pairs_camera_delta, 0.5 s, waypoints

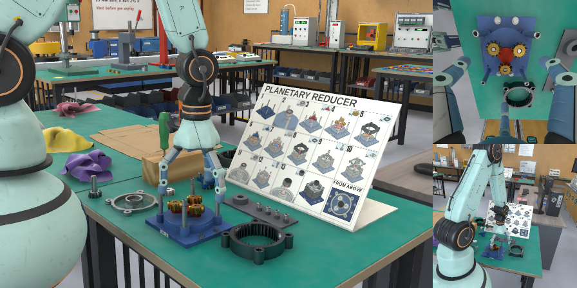R -41 90 958, -1 96 27, 98 -5 20, 127, tips 0 -72 147, 62 35 147, -62 35 147. Base. Camera 452, 0 -96 -27

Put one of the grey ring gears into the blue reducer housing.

position x=+1 y=+0 z=+0 grip=+1 thumb thumb_x=+0 thumb_y=+1 thumb_z=+0 index index_x=+1 index_y=+0 index_z=+0 middle middle_x=-1 middle_y=+0 middle_z=+0 | base forward=+13 left=+2 turn_left=+0.0
